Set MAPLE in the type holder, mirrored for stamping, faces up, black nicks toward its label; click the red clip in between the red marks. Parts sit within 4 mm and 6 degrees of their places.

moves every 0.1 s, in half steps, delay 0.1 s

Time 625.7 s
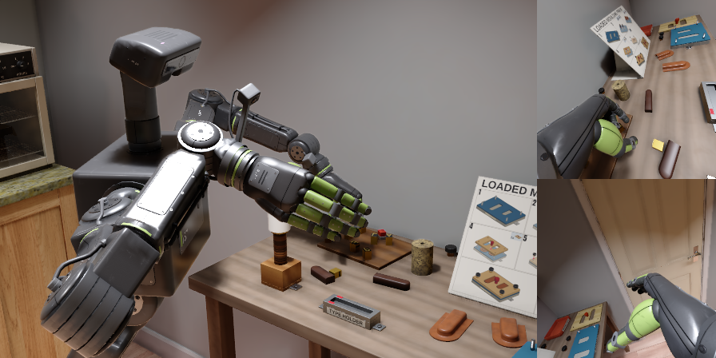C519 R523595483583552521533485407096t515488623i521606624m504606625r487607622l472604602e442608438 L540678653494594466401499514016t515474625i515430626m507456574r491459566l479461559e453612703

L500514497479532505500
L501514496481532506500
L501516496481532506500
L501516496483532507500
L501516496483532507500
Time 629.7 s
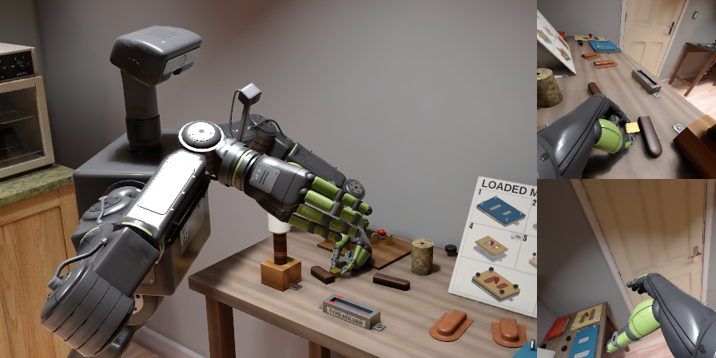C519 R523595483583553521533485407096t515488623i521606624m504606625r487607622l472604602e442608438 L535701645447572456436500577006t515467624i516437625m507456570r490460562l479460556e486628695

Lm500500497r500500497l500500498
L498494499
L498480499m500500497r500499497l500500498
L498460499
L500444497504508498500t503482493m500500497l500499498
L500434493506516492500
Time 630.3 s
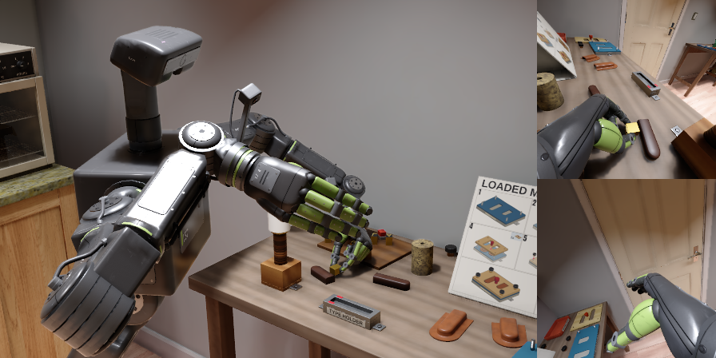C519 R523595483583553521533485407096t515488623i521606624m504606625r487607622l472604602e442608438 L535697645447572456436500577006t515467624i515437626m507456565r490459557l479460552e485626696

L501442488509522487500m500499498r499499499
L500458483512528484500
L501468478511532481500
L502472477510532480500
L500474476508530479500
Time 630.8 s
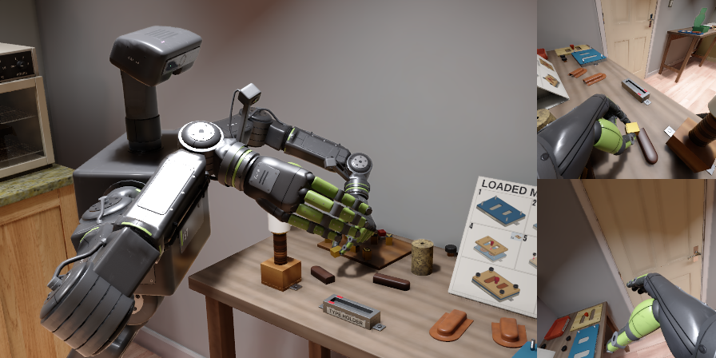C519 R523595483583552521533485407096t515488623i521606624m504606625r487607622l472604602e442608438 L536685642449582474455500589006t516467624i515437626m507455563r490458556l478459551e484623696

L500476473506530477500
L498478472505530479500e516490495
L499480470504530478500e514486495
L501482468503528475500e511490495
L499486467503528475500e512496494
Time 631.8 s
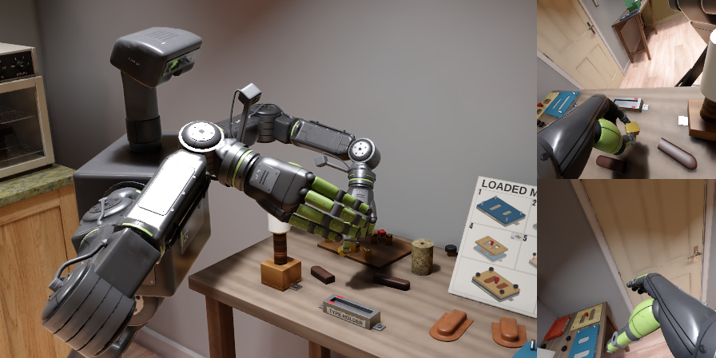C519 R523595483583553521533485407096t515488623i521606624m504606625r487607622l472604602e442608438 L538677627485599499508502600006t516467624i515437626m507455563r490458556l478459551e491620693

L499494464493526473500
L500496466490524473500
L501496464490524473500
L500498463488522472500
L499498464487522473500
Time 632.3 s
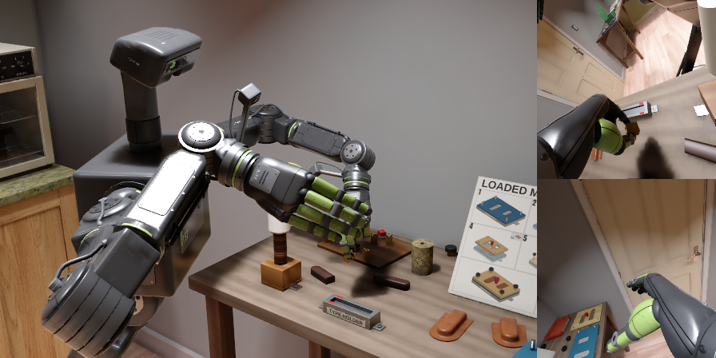C519 R523595483583552521533485407096t515488623i521606624m504606625r487607622l472604602e442608438 L539677617510599493532503595006t516467624i515437626m507455563r490458556l478459551e492620693

L500500466486522472500
L503500462484520471500
L501502461483520473500
L500502463481518472500
L501504461478518472500
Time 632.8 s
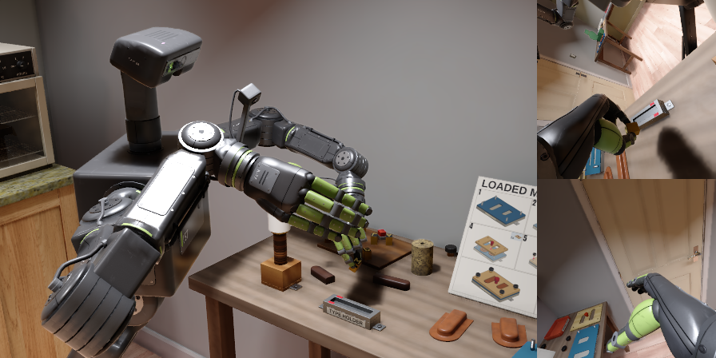C519 R523595483583552521533485407096t515488623i521606624m504606625r487607622l472604602e442608438 L540677607532592476551505586006t516467624i515437626m507455563r490458556l478459551e492623692

L501506461478516472500
L501508464479514475500
L501510464479512478500e506514495
L501520461482508480500
L501526464486506485500
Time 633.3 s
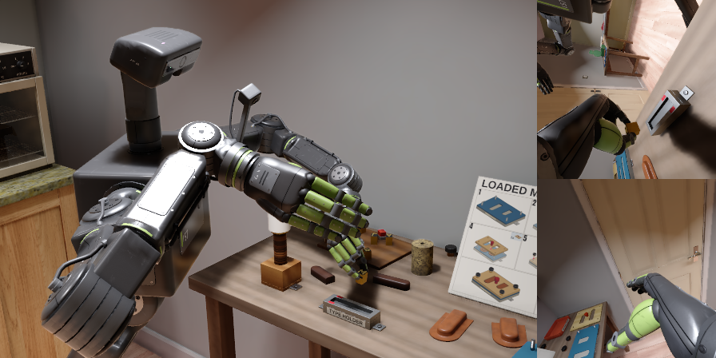C519 R523595483583553521533485407096t515488623i521606624m504606625r487607622l472604602e442609438 L542679595547575453564507576006t516467624i515437626m507455563r490458556l478459551e493627692

L499530477491504491500t501483495i503519493r500499499
L499526492
L497514500
hold
hold
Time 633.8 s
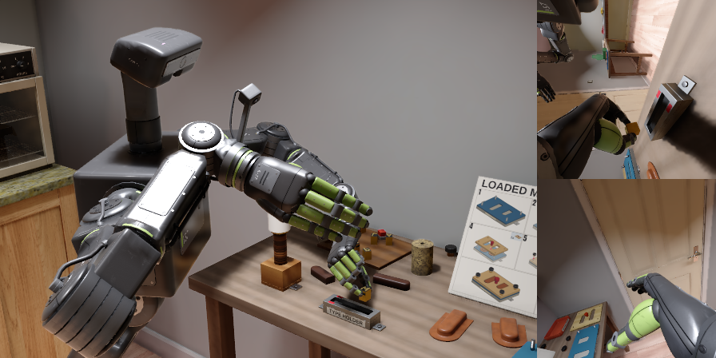C519 R523595483582553521533485407096t515488623i521606624m504606625r487607622l472604602e442609438 L542686590551568447567508574006t516468624i515438625m507455563r490457556l478459551e495632690

L499498502
L500500500
L498510499502500497500
L496520499505502494500
L496522499506502495500
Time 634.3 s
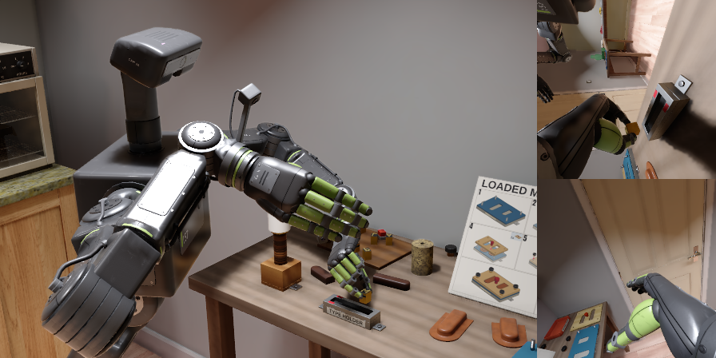C519 R523595483583552521533485407096t515488623i521606624m504606625r487607622l472604602e442609438 L542688590552568448567505574006t516468624i515438625m507455563r490457556l478459551e495632689

L497518500506500495500
hold
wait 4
L499498502
hold
hold
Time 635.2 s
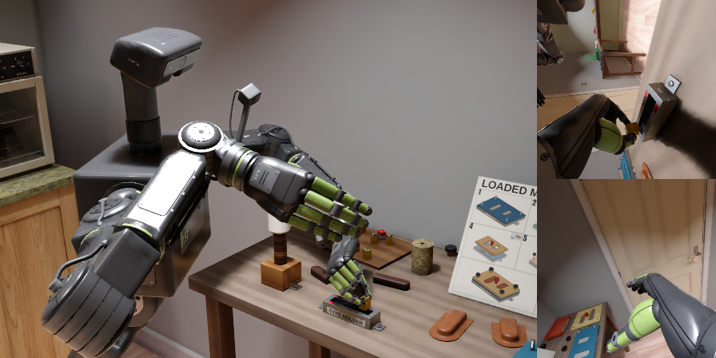C519 R523595483583552521533485407096t515488623i521606624m504606625r487607622l472604602e442609438 L542691590554568450567501574006t516468624i515438625m507455563r490457556l478459551e496633689

L499498502
hold
L499500502
L500504500504500495500
L502506497506502492500
L501504496506502492500
L497504498505500496500
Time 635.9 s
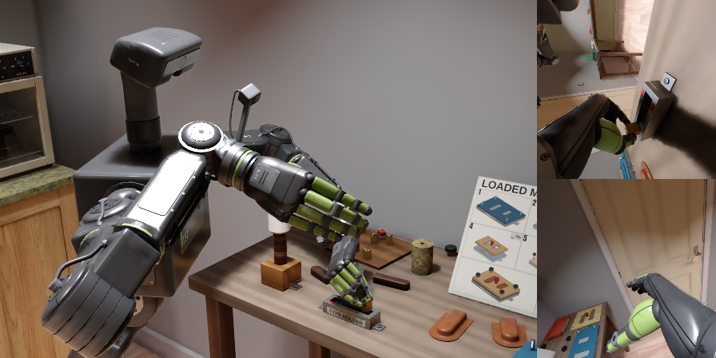C519 R523595483583552521533485407096t515488623i521606624m504606625r487607622l472604602e442609438 L543692590556567451568497573006t516468624i515438625m507455563r490457556l478459551e496633688

Lt501481493
L497500498497500500500
L498502499495500504500
L499506502494500505500
L502508501494500505500
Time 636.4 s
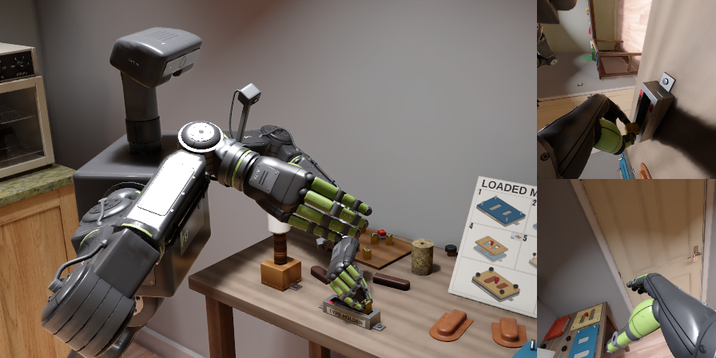C519 R523595483583552521533485407096t515488623i521606624m504606625r487607622l472604602e442609438 L543693589555567451568498573006t515467624i515437625m507455563r490457556l478459551e497633688

L502508501495500504500
L502506501
L499504502
hold
hold
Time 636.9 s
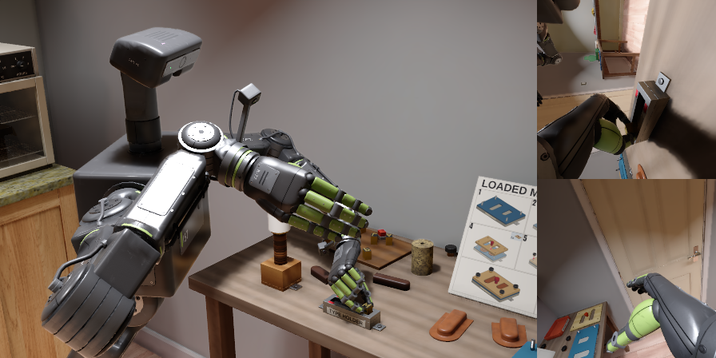C519 R523595483583552521533485407096t515488623i521606624m504606625r487607622l472604602e442609438 L543695589554567449568502573006t515467624i515437625m507455563r490457556l478459551e496636687

Lt502482494
hold
Lt502486496i503515495
Lt501495499i501506499
Lt500501500i500499500
Lt500503500i499497500
Lt500505500i500495500
L500500500
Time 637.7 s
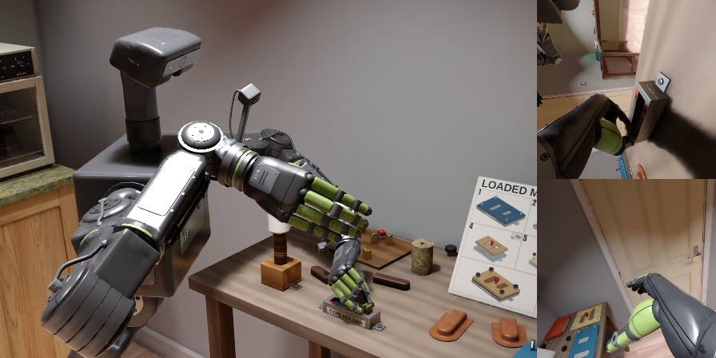C519 R523595483583552521533485407096t515488623i521606624m504606625r487607622l472604602e442609438 L543695589554567449568501573011t515470624i515434625m507455563r490457556l478459551e496636687

Li500497500
Li500497500
L497498500
L497484500e500488503
L499464502t500501500m500500501r500500501l500500501e501476506
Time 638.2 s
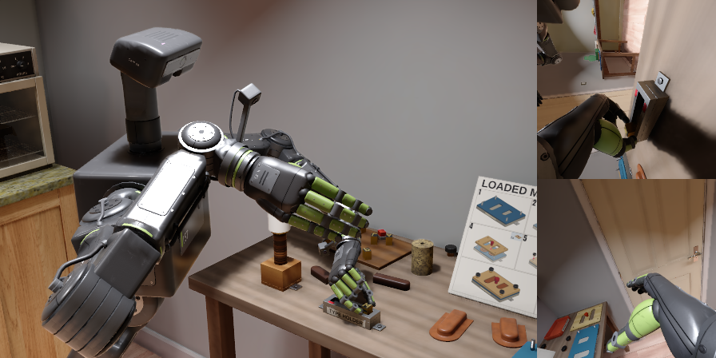C519 R523595483583552521533485407096t515488623i521606624m504606625r487607622l472604602e442609438 L543695589554567449568502573015t515473624i515431625m507455563r490457556l478459551e496636687

L505440514502498501500i500501500m500501505r500501504l500500503
L511426530504494505500m500502507r500503505l500501503
L520426554507488507500m500502508r500502506l501502505
L529438573510480510500i500501500m500500503r500500504l500501503
L533452583509472511500m499500502r500500504l500500503
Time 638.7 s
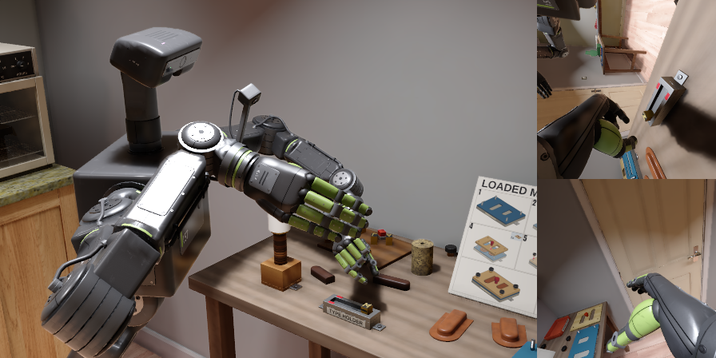C519 R523595483583552521533485407096t515488623i521606624m504606625r487607622l472604602e442608438 L547679598554571455563501578014t515474624i515431625m507457571r490460562l478460556e493627691

L533462583506466512500m499500502l500500502
L531472577506464512500r500500502
L530478568506464509500m500500502r500500502l501500501
L524482559504464508500m500499502l501500501
L522486555504462508500
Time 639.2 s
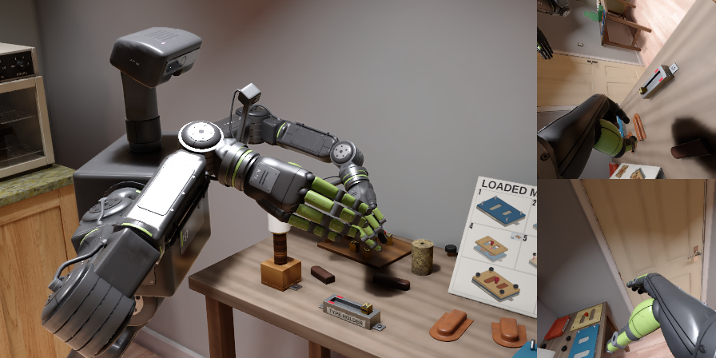C519 R523595483583552521533485407096t515488623i521606624m504606625r487607622l472604602e442608438 L556671619557579477535502594014t515474624i515432625m506457573r490460566l478460558e483622697

L518488550504462508500
L517490544503464507500l500501501
L517492542501464508500
L514494539500462507500
L513496537501462506500
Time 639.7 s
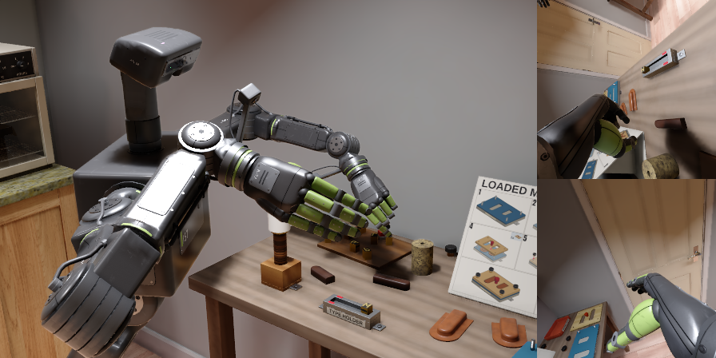C519 R523595483583552521533485407096t515488623i521606624m504606625r487607622l472604602e442608438 L562669632554584499501501600015t515474624i515432625m506456574r490460566l478461560e478620699

L511496533501462506500
L511496530498462506500
L511496530498462506500
L509496529498464506500
L508496526499462504500
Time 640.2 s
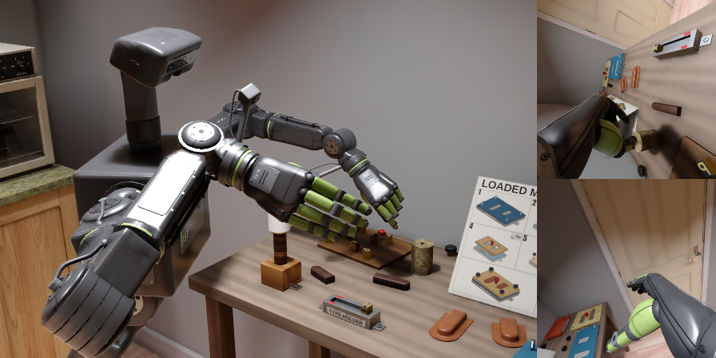C519 R523595483583552521533485407096t515488623i521606624m504606625r487607622l472604602e442608438 L565669642546587516466501594015t515474624i515432625m506456574r490460566l478461560e476619700

L507498525498462503500
L507498525496462505500
L507498525496462505500
L506500522498462503500
L506502519498462503500
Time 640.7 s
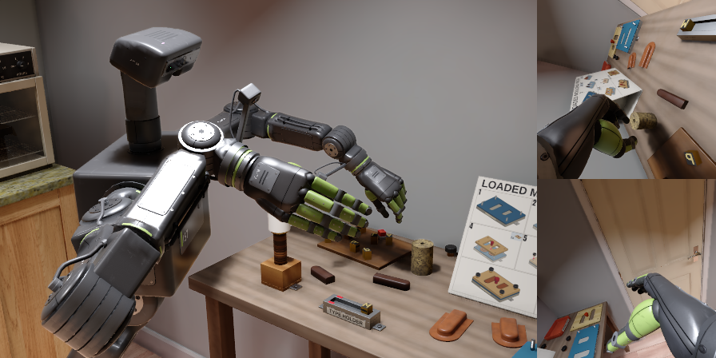C519 R523595483583552521533485407096t515488623i521606624m504606625r487607622l472604602e442608438 L567669649534590528436501577015t515474624i515432625m506456574r490460566l478461560e476619700

L504500518496462502500
L503500520496462502500
L503500520496462502500e515496496
L504502518496462502500e518496496
L504502518496462502500e518498496
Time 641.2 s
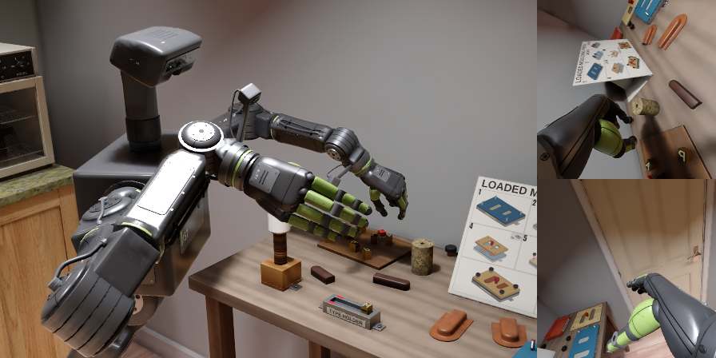C519 R523595483583552521533485407096t515488623i521606624m504606625r487607622l472604602e442608438 L569670655520592535413501549015t515474624i515432625m506456574r490460566l478461560e479619699

L503502517496462502500
L503500517496462502500
L503502517497464500500
L503504517496464499500
L501504516496462499500
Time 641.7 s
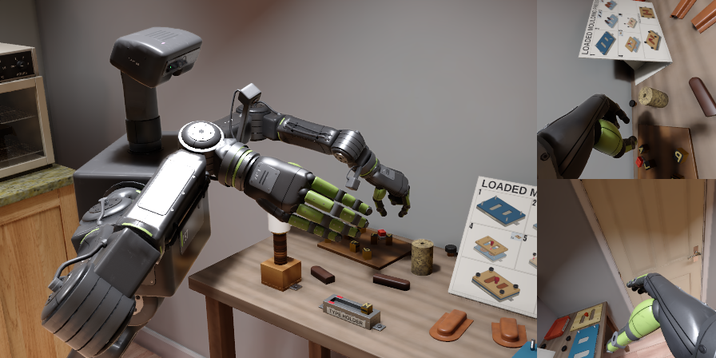C519 R523595483583552521533485407096t515488623i521606624m504606625r487607622l472604602e442608438 L570671660506593536401500516015t515474624i515432625m506456574r490460566l478461560e484620697

L501502516497462500500
L501502516497462500500
L501504516496462499500
L501504516496462499500
L501504516497464498500
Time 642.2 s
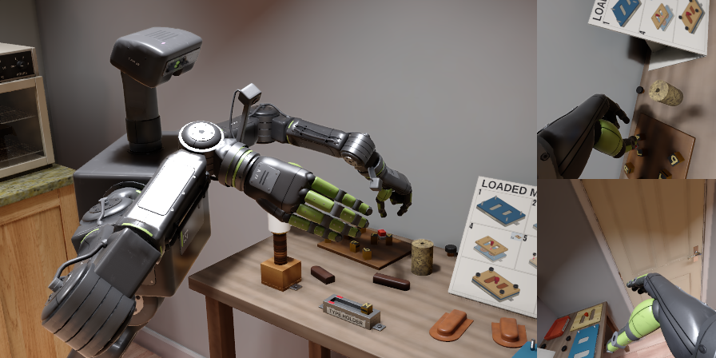C519 R523595483583553521533485407096t515488623i521606624m504606625r487607622l472604602e442608438 L570673664494595531402500480015t515474624i515432625m506456574r490460566l478461560e490621694

L501504516497464498500
L501506516497462498500
L501506513498462499500e526498484
L502504514498462499500
L502504514497464498500
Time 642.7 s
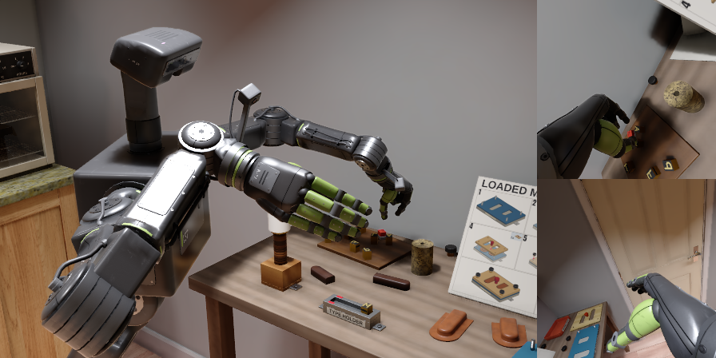C519 R523595483583552521533485407096t515488623i521606624m504606625r487607622l472604602e442608438 L571675669484596524417500444015t515474624i515432625m506456574r490460566l478461560e497622689

L499506514497464498500
L499506514497462498500
L499506514497462498500
L499508514500464497500
L501508516500462497500
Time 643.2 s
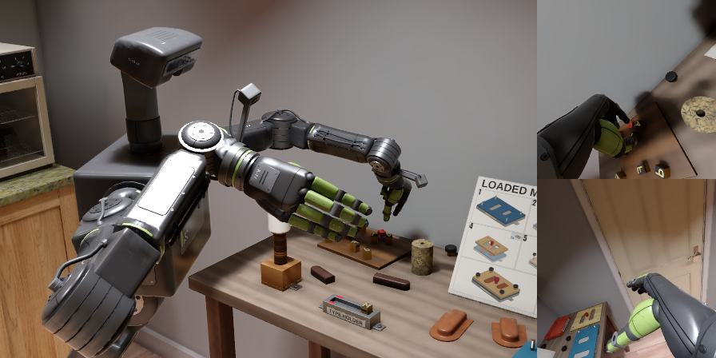C519 R523595483583552521533485407096t515488623i521606624m504606625r487607622l472604602e442608438 L572677672480597515438500421015t515474624i515432625m506456574r490460566l478461560e501623686

L501508516500462497500
L500510517500462497500
L502514518500464497500
L502516518500466497500
L502518518500470497500
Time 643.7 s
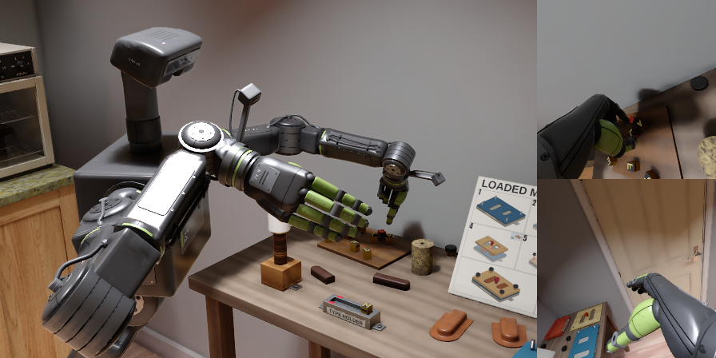C519 R523595483583552521533485407096t515488623i521606624m504606625r487607622l472604602e442608438 L573681676479597507469500405015t515474624i515432625m506456574r490460566l478461560e506626682

L501520516500474497500e516506485
L501524513500482497500e514504488
L501524508500490497500
L498516503500494500500
L497504500
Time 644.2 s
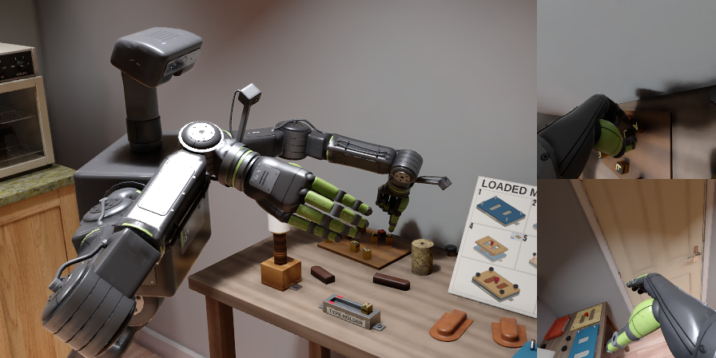C519 R523595483583553521533485407096t515488623i521606624m504606625r487607622l472604602e442609438 L574687680479598503487500401015t515474624i515432625m506456574r490460566l478461560e509628679

hold
hold
L497506510501502498500
L498516520
L497526518500502500500
L496530509
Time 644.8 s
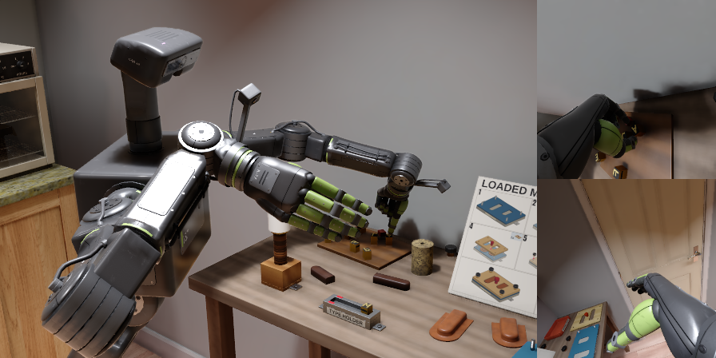C519 R523595483583552521533485407096t515488623i521606624m504606625r487607622l472604602e442608438 L574690682479598503487500401015t515474624i515432625m506456574r490460566l478461560e508629679

L496524502
L498518499
L498508499
hold
Lt500495500i500505500
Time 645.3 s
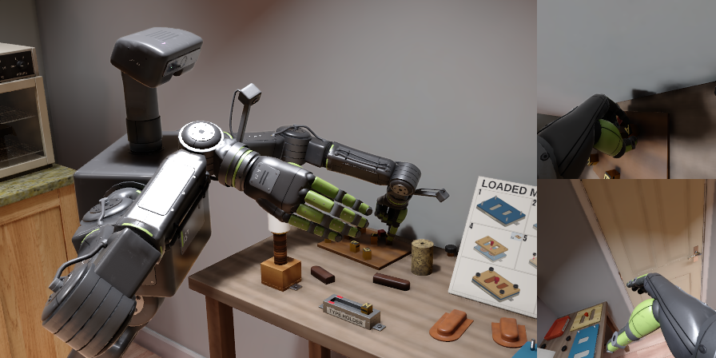C519 R523595483583553521533485407096t515488623i521606624m504606625r487607622l472604602e442608438 L574695683479598503486500401015t515474624i515432625m506456574r490460566l478461560e508631678

hold
L498498499t500495500i500505500
Lt500496500i500506500
Lt500498499i500504499
Lt501491497i501510497m500500498r500500498l501499498
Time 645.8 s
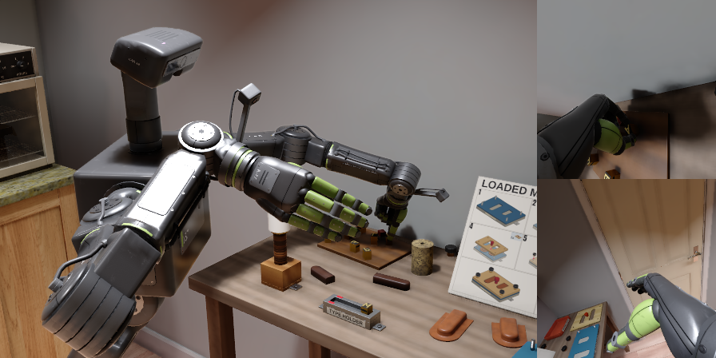C519 R523595483583552521533485407096t515488623i521606624m504606625r487607622l472604602e442608438 L574695683479598503486500401008t515469625i515437626m506456574r490460566l478461560e508631678

Lt502484494i503516494m500500497r500500497
Lt502481494i503517494m500500497l501500497
Lt502481494i503517494m500500497r500500497l501500497
Lm500500497r500500497
Lm500500497r500500497l500500498
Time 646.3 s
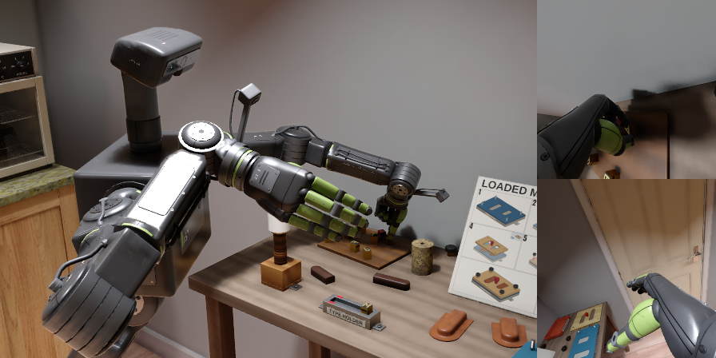C519 R523595483583552521533485407096t515488623i521606624m504606625r487607622l472604602e442608438 L574695683479598503486500401006t515468624i516438625m506456570r490460563l479461556e508631678

Lm500500497r500500497l500500498
hold
L497494500m500500497r500499497l500499498
L497480500
L498460499498502499500m500500497r500499498l500499498
L498444496498510499500
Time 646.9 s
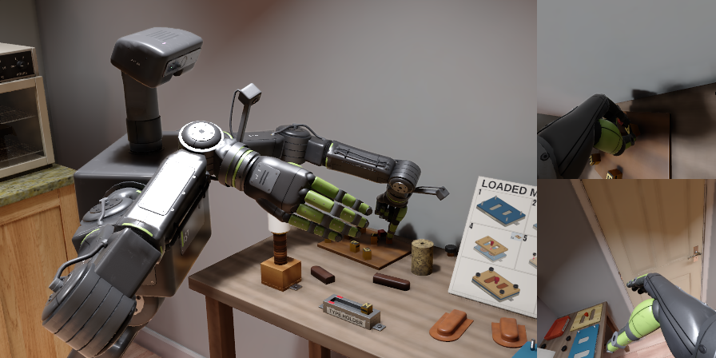C519 R523595483583553521533485407096t515488623i521606624m504606625r487607622l472604602e442608438 L574693683479598503486500401006t515468624i516438625m506456565r490459558l479460553e508631679

L497438490500518500500
L496446485501526498500m500499499r500499499l500499499
L494462481501534498500
L492474480500538500500
L494482481500538500500r499499499
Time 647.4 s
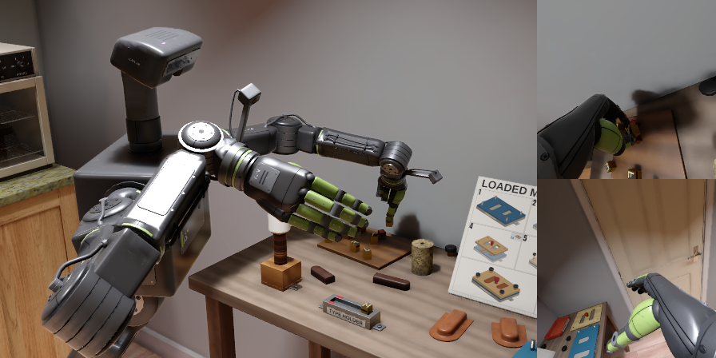C519 R523595483583552521533485407096t515488623i521606624m504606625r487607622l472604602e442608438 L573681680482598508464501407007t515468624i516438625m506455563r490458557l478458551e504626684

L494486481501538498500e476486520
L494488481501538498500
L496488482501536498500
L496490482501536498500
L494490481501538498500
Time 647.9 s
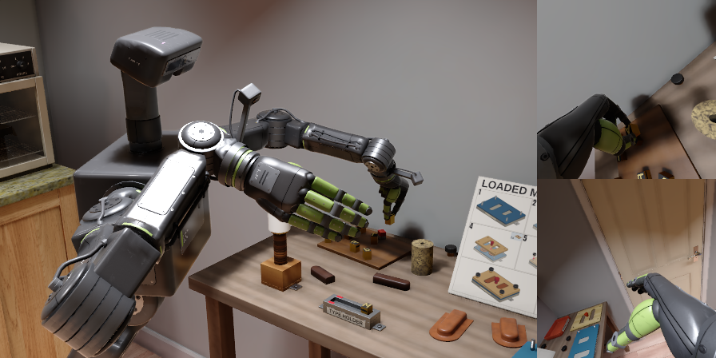C519 R523595483583552521533485407096t515488623i521606624m504606625r487607622l472604602e442608438 L572678675486598515434502425007t515468624i516438625m506455563r490458556l478458551e497623689

L494490481502538497500
L494490481502538497500
L494490481502536497500
L494492481502536497500
L494492478502536497500
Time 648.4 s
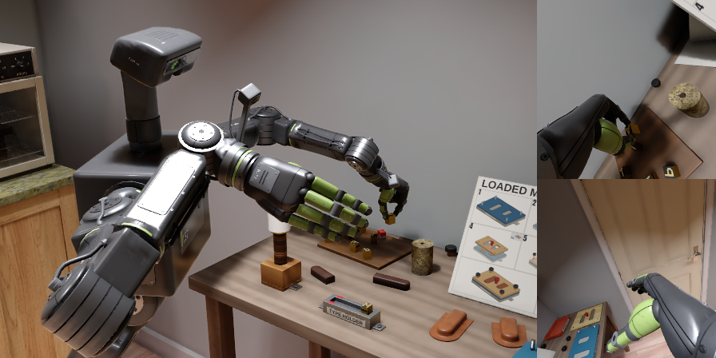C519 R523595483583552521533485407096t515488623i521606624m504606625r487607622l472604602e442608438 L571676670495598521412506453007t515468624i516438625m506455563r490458556l478458551e490622693

L494492478502538497500
L494492478504538498500
L492494480505536496500
L492494480505536496500
L494494478504538498500
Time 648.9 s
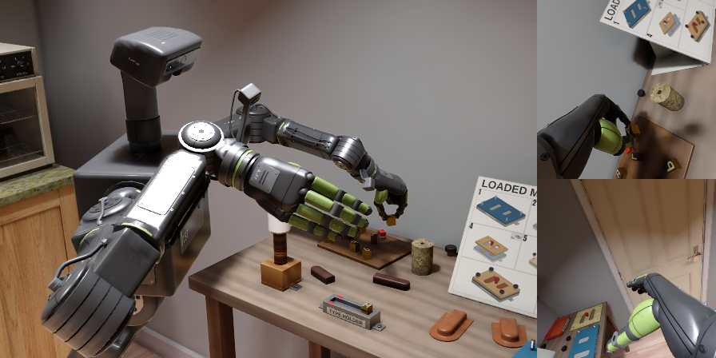C519 R523595483583552521533485407096t515488623i521606624m504606625r487607622l472604602e442608438 L570675664506597524401510486007t515468624i516438625m506455563r490458556l478458551e484621697

L494494478504536498500
L492494477505536496500
L492494477505538496500
L492496477505538496500
L491496479505536496500
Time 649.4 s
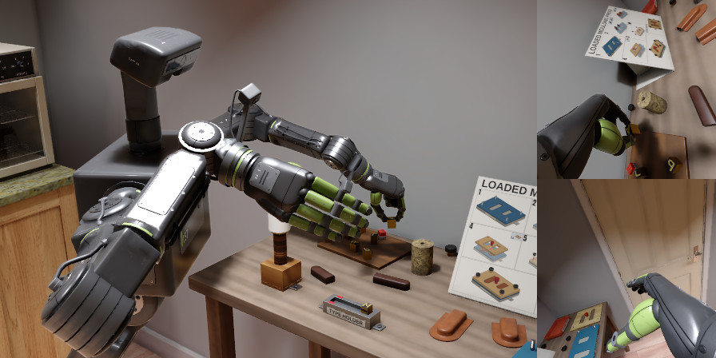C519 R523595483583553521533485407096t515488623i521606624m504606625r487607622l472604602e442608438 L569674658517595525403512522007t515468624i516438625m506455563r490458556l478458551e478620699

L490496476504536498500
L490496476506536499500
L490496476507536497500
L492498474507538497500
L492498474506538499500
